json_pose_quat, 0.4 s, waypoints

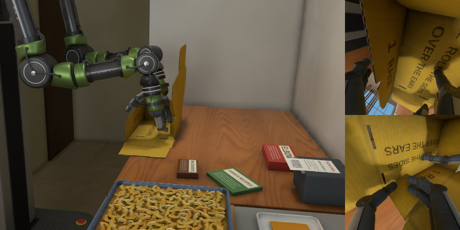R 559 -102 50, 26 55 -79, 0 82 57, 20, tips 0 -20 146, 12 18 147, -12 17 146. L 469 12 44, -32 -30 -90, 93 6 -35, 126, tips 0 77 145, 12 -74 147, -12 -74 146. Base. Camera 690 -1322 419, -9 96 -26, 99 10 3
{"right": {"position": [0.559, -0.102, 0.050], "rotation": [0.124, 0.039, 0.946, 0.298], "gripper": 0.020, "thumb": [0.000, -0.020, 0.146], "index": [0.012, 0.018, 0.147], "middle": [-0.012, 0.017, 0.146]}, "left": {"position": [0.469, 0.012, 0.044], "rotation": [0.018, -0.648, -0.728, 0.225], "gripper": 0.126, "thumb": [0.000, 0.077, 0.145], "index": [0.012, -0.074, 0.147], "middle": [-0.012, -0.074, 0.146]}, "base": [0.000, 0.000, 0.000]}

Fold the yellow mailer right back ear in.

{"right": {"position": [0.527, -0.122, 0.048], "rotation": [0.087, 0.030, 0.944, 0.316], "gripper": 0.022, "index": [0.012, 0.019, 0.147], "middle": [-0.012, 0.020, 0.147]}, "left": {"position": [0.466, 0.012, 0.036], "rotation": [0.038, -0.642, -0.726, 0.243], "thumb": [0.000, 0.076, 0.145]}}
